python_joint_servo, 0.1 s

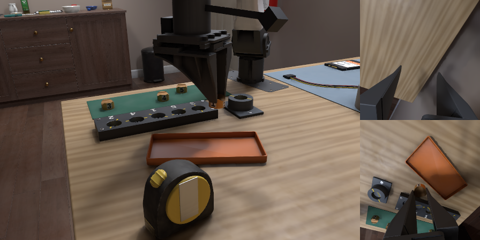R joints 30 13 100 67 90 95, 328 -96 876, 0 0 -100, 91 41 0, 25. L joints 0 25 77 79 89 3, 395 294 911, -1 -2 -100, -5 100 -2, 75. Camera 615 268 1035, -47 -79 -40, -85 53 -4
right.servo_j([0.518, 0.230, 1.746, 1.164, 1.566, 1.664])
right.gripper.move(0.025)
left.servo_j([0.001, 0.433, 1.337, 1.385, 1.555, 0.054])
left.gripper.move(0.075)

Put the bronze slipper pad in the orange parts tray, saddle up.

right.servo_j([0.519, 0.362, 1.606, 1.171, 1.566, 1.666])
right.gripper.move(0.023)
